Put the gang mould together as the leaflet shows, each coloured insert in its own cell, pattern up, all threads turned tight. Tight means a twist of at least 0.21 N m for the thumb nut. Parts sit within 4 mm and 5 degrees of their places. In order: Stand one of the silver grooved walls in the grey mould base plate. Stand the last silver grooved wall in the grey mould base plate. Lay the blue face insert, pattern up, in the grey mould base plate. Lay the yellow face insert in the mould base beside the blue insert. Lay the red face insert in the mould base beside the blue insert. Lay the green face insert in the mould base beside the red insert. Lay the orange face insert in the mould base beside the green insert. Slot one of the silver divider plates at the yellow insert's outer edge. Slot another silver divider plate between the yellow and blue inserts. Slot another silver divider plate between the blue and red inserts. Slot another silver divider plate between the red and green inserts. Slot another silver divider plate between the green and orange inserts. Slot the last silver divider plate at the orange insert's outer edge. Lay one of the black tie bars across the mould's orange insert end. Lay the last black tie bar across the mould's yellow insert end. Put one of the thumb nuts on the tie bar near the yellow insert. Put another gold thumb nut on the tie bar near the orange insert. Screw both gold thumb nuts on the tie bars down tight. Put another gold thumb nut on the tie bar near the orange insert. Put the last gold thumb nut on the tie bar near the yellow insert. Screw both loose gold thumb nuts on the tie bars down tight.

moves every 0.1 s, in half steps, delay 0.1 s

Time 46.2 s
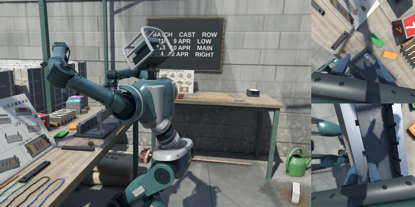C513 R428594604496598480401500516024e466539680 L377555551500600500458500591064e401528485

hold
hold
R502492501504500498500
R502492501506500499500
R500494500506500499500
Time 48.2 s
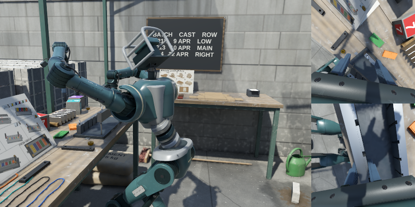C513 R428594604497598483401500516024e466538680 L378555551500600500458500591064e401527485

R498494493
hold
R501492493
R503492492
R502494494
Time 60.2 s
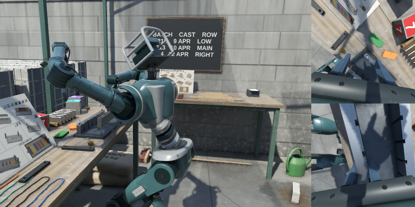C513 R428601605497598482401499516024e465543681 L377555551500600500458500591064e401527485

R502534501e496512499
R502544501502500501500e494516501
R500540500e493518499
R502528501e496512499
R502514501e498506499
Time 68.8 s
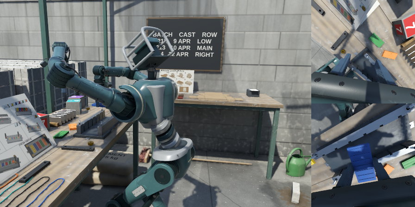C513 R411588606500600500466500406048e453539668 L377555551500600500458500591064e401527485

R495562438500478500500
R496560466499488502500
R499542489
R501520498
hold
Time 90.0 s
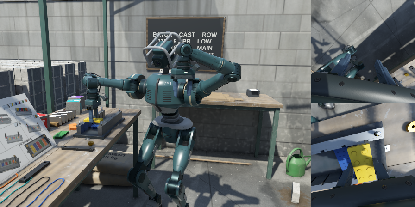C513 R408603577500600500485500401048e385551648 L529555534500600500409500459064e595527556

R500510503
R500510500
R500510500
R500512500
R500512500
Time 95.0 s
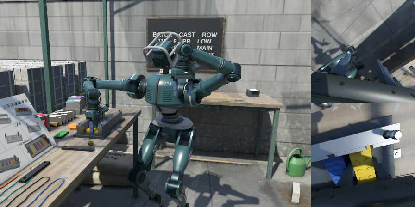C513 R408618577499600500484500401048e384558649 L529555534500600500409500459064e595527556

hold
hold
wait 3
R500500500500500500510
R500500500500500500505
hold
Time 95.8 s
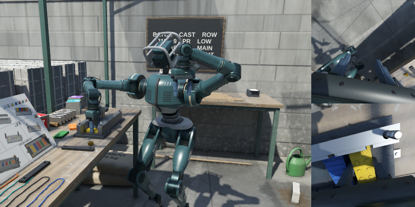C513 R408618577499600500484500401051e384558649 L529555534500600500409500459064e595527556

hold
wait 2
R500496500506500499500
R500490500520500498500
R501488498528500496500
R501490498529500495500
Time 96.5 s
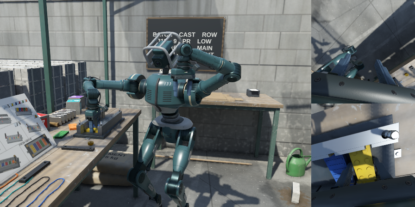C513 R408617578500600506484506402053e385557645 L529555534500600500409500459064e595527556

R502492501522500494500
R502496507
R501500511
R501500511
R502500507502500501500
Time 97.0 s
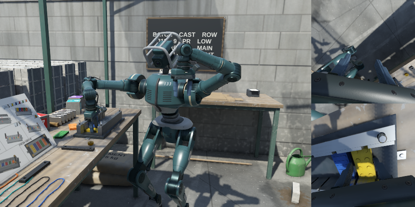C513 R409615578503598522484522404053e388557639 L529555534500600500409500459064e595527556

R500500503
R500496500499500502500
R498486499494500501500
R500470497
R501452498
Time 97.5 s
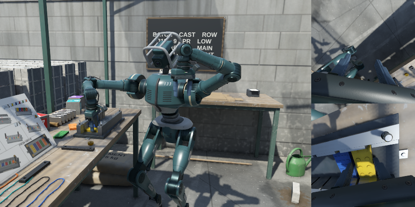C513 R409614579502598521484521403053e387556640 L529555534500600500409500459064e595527556

R500432500
R497418500500502500500
R489414507499516502500e504458511
R475412516499538504500e504442528
R460424525499556504500e502440540
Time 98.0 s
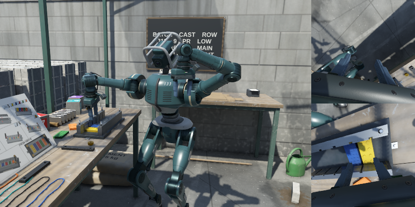C513 R408595580502598519479519404053e388548642 L529555533500600500409500459064e595528556

R453450532499566504500e497462546
R450476532501570506500e493488545
R448492531501572506500e491500541
R447500532502572507500
R447506532502572507500
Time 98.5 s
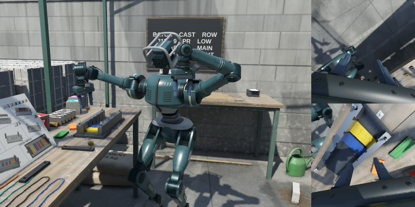C513 R395583587509598515427517434053e387540653 L529555533500600500409500459064e595528556

R447510532504572505500
R448510531504572505500
R448510531505572504500
R448510531505572504500
R448510531506572502500e498504529
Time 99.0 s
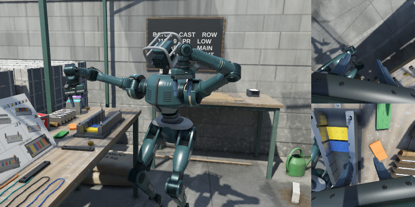C513 R379586597514598510401514503053e384544665 L529555534500600500409500459064e595528556

R448510531506572502500
R448510531506572502500
R448510531506572502500
R448510531507572501500
R448510531506572499500
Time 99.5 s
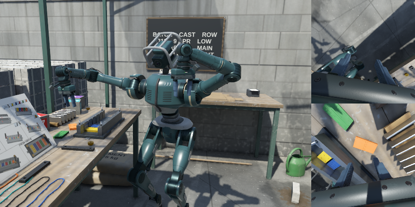C513 R366588605518598505422511561053e384546671 L529555534500600500409500459064e595528556

R448510531504572498500
R448510531505572496500
R447510530505572496500
R447510530505572496500e501498511
R447510530504572495500e501500511
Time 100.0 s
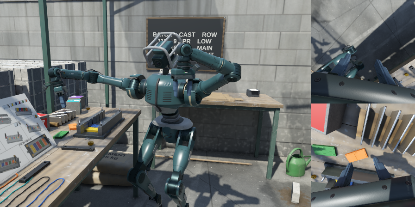C513 R351591613521598496479508597053e383549675 L529555534500600500409500459064e595528556

R448510528502572497500e499512512
R448512528504572495500
R445510528501572496500
R445508528501572496500
R445510528499570494500
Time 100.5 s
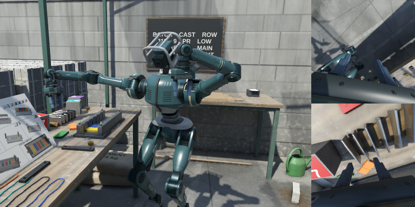C513 R337594621519597484547505588053e383551678 L529555533500600500409500459064e595527556

R445510528499570494500
R444510530498572496500
R444510530498574496500
R444510530498572496500
R442510529497572498500
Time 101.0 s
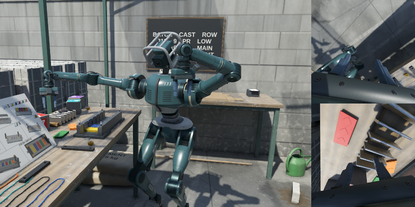C513 R321596629509596472592502539053e383553678 L529555534500600500409500459064e595527556

R442512529494570498500
R452520526497558498500
R467526517498540499500
R481522508499522502500
R491512505499510502500
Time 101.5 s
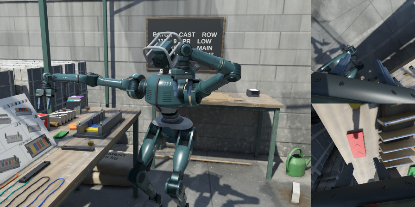C513 R308601636494594468599500483053e382555677 L529555534500600500409500459064e595527556

R499502502500502500500
hold
hold
R494524501500500500509
R492548501500502500500
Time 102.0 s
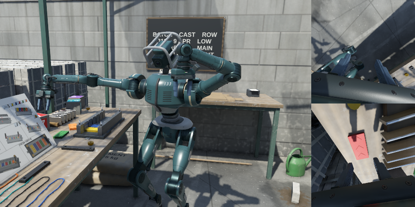C513 R307603637493594467598500479053e382555677 L529555534500600500409500459064e595527556

R494560501
R496558502
R499548502
R500534500
R500526500
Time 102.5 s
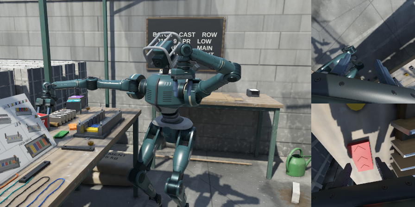C513 R306617637492594468597500478062e382561676 L529555534500600500409500459064e595527556

R500522500
R500512500
hold
R500500500
hold
R500500500500500500460
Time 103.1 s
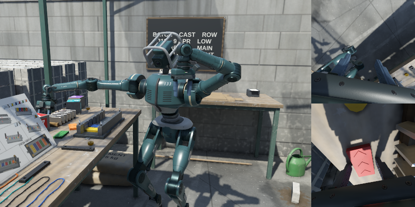C513 R306621637492594468597500478062e382562675 L529555534500600500409500459064e595527556

R500500500500500500460
R500500500500500500460
R500500500500500500460
R500496500500500500490
R500470500500500500490
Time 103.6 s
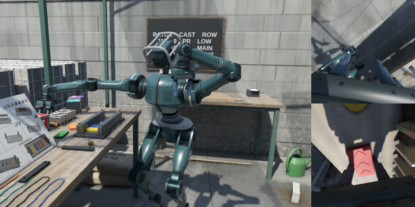C513 R306621637492594468597500478048e382563675 L529555534500600500409500459064e595527556

R501438498500498500490
R508410493500496500500e502460501
R514398485500494500500
R522398474500486500500
R532404462500480500500
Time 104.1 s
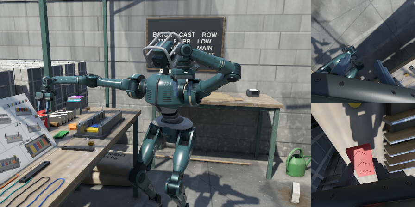C513 R307603635493594467598500480048e382555676 L529555534500600500409500459064e595527556

R546422444500472500500
R558444431500464500500
R566468422500458500500
R573486420500454500500
R578494422498452499500
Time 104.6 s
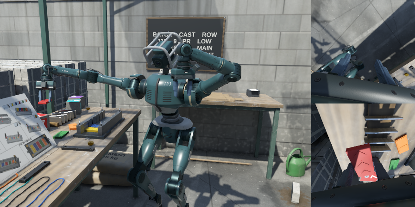C513 R320585620502594467600501509048e383548674 L529555534500600500409500459064e595527556

R584494428500452497500e501490486
R590494436501452498500e502490491
R594494441500452500500e501494493
R598496449498450499500e501496496
R603496456498450499500e501494496
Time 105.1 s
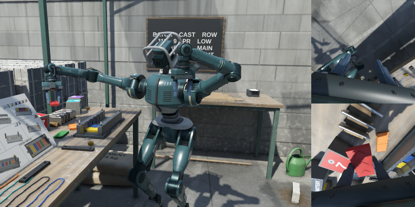C513 R344583601517595472585500552048e384546671 L529555534500600500409500459064e595527556

R604494464498452499500
R605494470500452500500
R607494477500452500500
R608494482501452498500
R608496488500454497500
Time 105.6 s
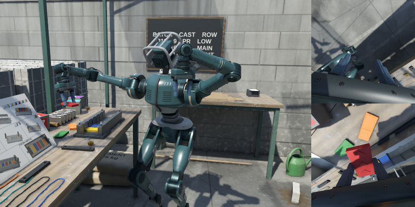C513 R373582591528595483552501585048e384545670 L529555534500600500409500459064e595527556

R607496492498456499500
R609494496500456500500e505482484
R610498499500456500500
R603510501500458500500
R592526505501462498500
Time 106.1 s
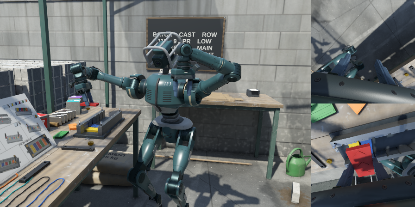C513 R404581589532595496511500599048e385542666 L529555534500600500409500459064e595527556

R562540505501476498500
R529546502498490499500
R507532501498496499500
hold
hold
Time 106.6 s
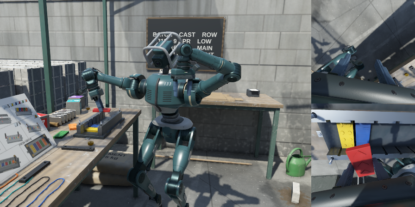C513 R418590590533594503491500600048e384544662 L529555534500600500409500459064e595527556

hold
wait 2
B500500495
B499502482
R500500500 B498504464
B497505449
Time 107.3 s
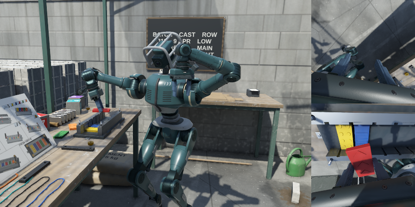C513 R417590592533594502493500600048e385544665 L527555533500600500408500461064e593527555

B496505443
B496505444
B497504452
B499503468
B500502487
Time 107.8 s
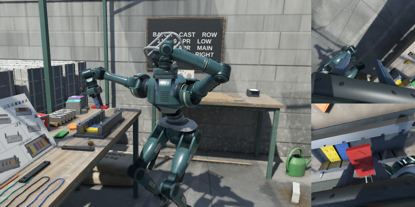C513 R410590613533594495513501599048e393544691 L506555534500600500402500480064e576527541

hold
hold
hold
hold
hold
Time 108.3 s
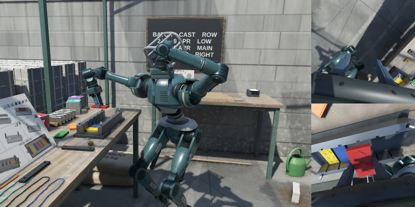C513 R410590615533594495515500599048e394544693 L504555534500600500402500482064e573527540

R513518480
R522538462
R520550465
R513550477500502500500
R507530491
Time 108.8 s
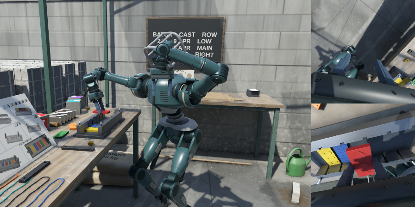C513 R414600609533594495516500599048e393546687 L504555534500600500402500482064e573527540

hold
R500500500
hold
hold
R499504502
R499508502
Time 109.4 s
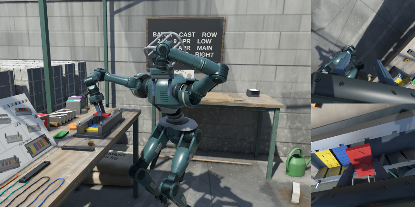C513 R414601608533594495516500599048e393546687 L504555534500600500402500482064e573527540

R500510503
R500510500
R500510500
R500510500
R500512500
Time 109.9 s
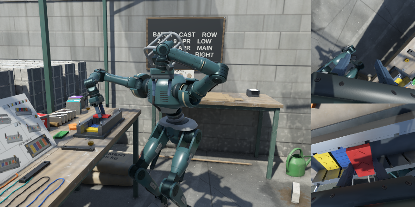C513 R414604609533594495516500599048e393547687 L504555534500600500402500482064e573527540

R500512500
R500510500
R500510500
R500510500
R500510500
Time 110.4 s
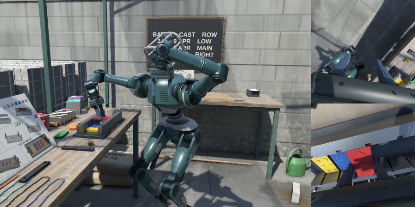C513 R414608609533594495516500599048e392548686 L504555534500600500402500482064e573527540

R500510500
R500512500
R500512500
R500510500
R500510500
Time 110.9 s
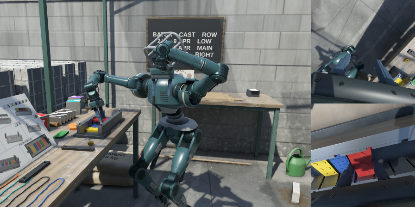C513 R414611609533594495516500599048e392549686 L504555534500600500402500482064e573527540

R500510500
R500510500
R500510500
R500510500
R500510500
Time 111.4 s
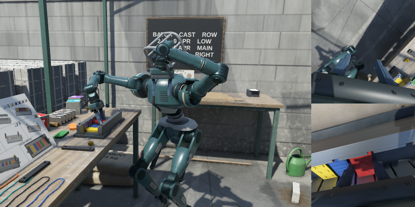C513 R414613609533594495516500599048e392550686 L504555534500600500402500482064e573527540

R500512500
R500512500
R500510500
R500510500
R500510500
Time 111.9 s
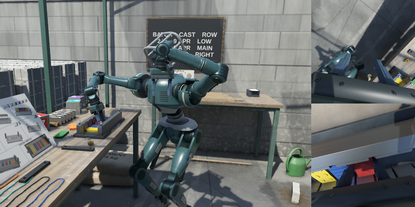C513 R414617609533594495516500599048e392552686 L504555534500600500402500482064e573527540

R500510500
R500500500
hold
hold
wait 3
R500500500499500502510
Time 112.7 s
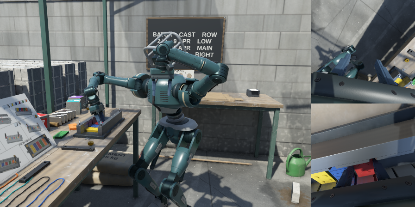C513 R414617609533594495516500599048e392552686 L504555534500600500402500482064e573527540

R500500500499500502505
hold
hold
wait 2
R500496500496500499500
R499492502485500503500
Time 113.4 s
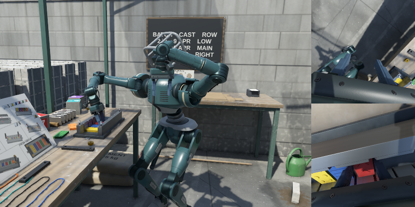C513 R414617609532595494516501599053e392552686 L504555534500600500402500482064e573527540

R499490502474500505500
R500490500471500505500
R498494499476500504500
R498498493
R499500489496500499500
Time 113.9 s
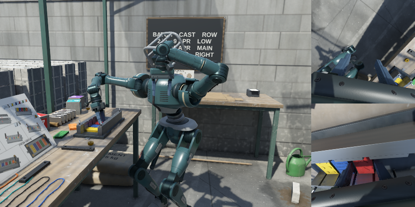C513 R414615609529592474516522596053e393554697 L504555534500600500402500482064e573527540

R499500489
R498500493
R498498496
R501496498502500501500
R502488501504500501500
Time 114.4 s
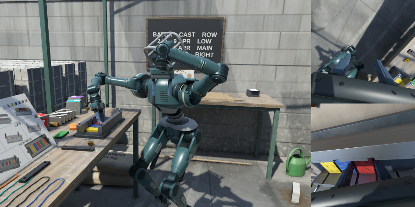C513 R413615607529592473516523596053e393554696 L504555534500600500402500482064e573527540

R500476503506500499500
R499460502
R500444500
R498432499
R487430490501510498500
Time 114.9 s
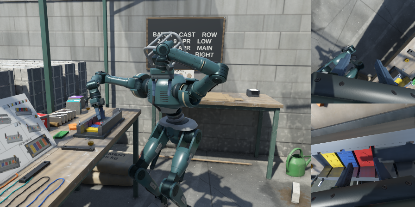C513 R413606607529593476516520597053e393552695 L504555534500600500402500482064e573527540

R466436471504530498500e503468480
R447452454507546498500e503464467
R433478443507558498500
R427500438506564495500
R425512440506564495500
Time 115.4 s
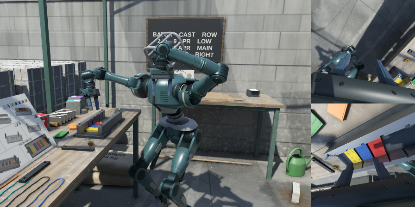C513 R402592598522593472546516588053e394544688 L504555534500600500402500482064e573527540

R424514438506564495500
R424516438505564494500
R424516438505564494500
R425516440502564494500
R430516440502562494500
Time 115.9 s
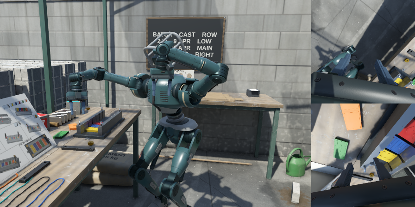C513 R382595581510594468588507546053e394543672 L504555534500600500402500482064e573527540

R433518446501558493500
R443522453499548494500
R460528469500534497500
R478526483501518498500
R492516494500508500500
